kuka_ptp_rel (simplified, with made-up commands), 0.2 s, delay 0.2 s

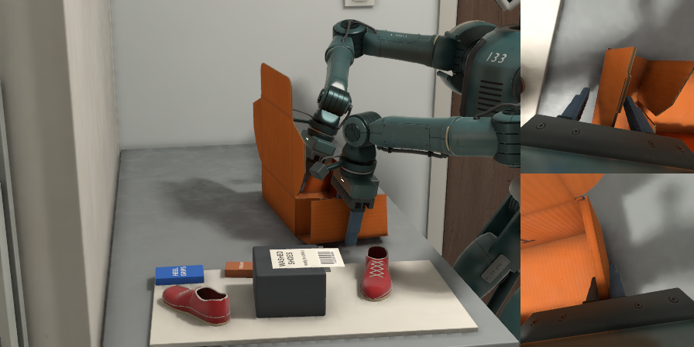R joints 98 35 -114 109 -114 62 -103, 499 -117 25, 40 5 -91, 11 -99 -1, 9. L joints 87 52 -95 106 -95 73 -119, 471 203 33, 12 -13 -98, 10 -99 14, 62. Torso joints 331. Base. Camera 846 1620 600, -14 -94 -30, -99 15 -1

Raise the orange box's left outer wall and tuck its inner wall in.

R: PTP_REL {A1 0.02, A2 0.10, A3 0.00, A4 -0.07, A5 0.21, A6 -0.08, A7 -0.38}
R: GRIP(6.8)
L: PTP_REL {A1 -0.01, A2 0.07, A3 0.04, A4 -0.01, A5 0.16, A6 0.01, A7 -0.12}
